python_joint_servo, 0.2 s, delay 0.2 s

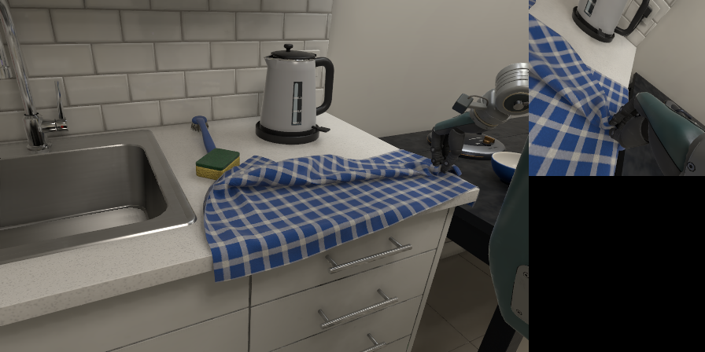R joints 109 82 -117 123 -122 58 -124, 486 -307 21, 0 1 -100, 100 -9 0, 0, tips 14 38 124, 21 52 126, 4 52 125, -13 53 122, -29 54 110. Torso joints 662. Camera -32 380 354, 81 -39 -44, -41 -91 3
arm.servo_j([1.903, 1.432, -2.042, 2.140, -2.134, 1.005, -2.165])
arm.gripper.move(0.000)
arm.move_thumb(0.014, 0.038, 0.124)
arm.move_index(0.021, 0.052, 0.126)
arm.move_middle(0.004, 0.052, 0.125)
arm.move_ring(-0.013, 0.053, 0.122)
arm.move_little(-0.029, 0.054, 0.110)
torso.move(0.662)

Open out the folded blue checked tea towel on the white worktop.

arm.servo_j([1.902, 1.464, -2.038, 2.169, -2.141, 1.015, -2.170])
arm.gripper.move(0.037)
arm.move_thumb(0.015, 0.021, 0.124)
arm.move_index(0.021, 0.072, 0.125)
arm.move_middle(0.004, 0.073, 0.125)
arm.move_ring(-0.013, 0.072, 0.122)
arm.move_little(-0.028, 0.073, 0.109)
